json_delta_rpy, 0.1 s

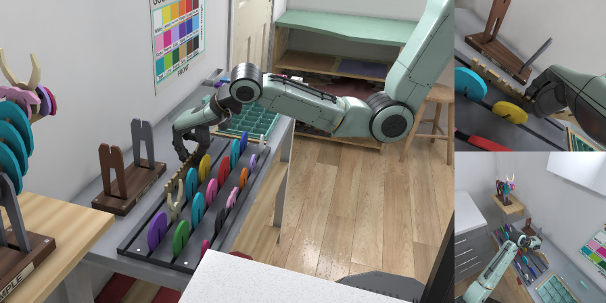R 652 120 23, 4 -9 -100, 99 -9 5, 4, tips 20 43 149, 31 65 150, 9 67 150, -13 48 79. Base. Camera 343 1002 580, 21 -84 -50, -97 -26 3

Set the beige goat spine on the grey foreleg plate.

{"arm": {"position": {"x": 0.1, "y": 0.1, "z": 5.4}, "grip": 0.00, "thumb": {"thumb_x": 1.0, "thumb_y": 5.3, "thumb_z": -2.0}, "index": {"index_x": -0.7, "index_y": -1.8, "index_z": -1.7}, "middle": {"middle_x": 0.0, "middle_y": -1.5, "middle_z": -1.2}, "ring": {"ring_x": 0.0, "ring_y": 0.1, "ring_z": -2.1}}}
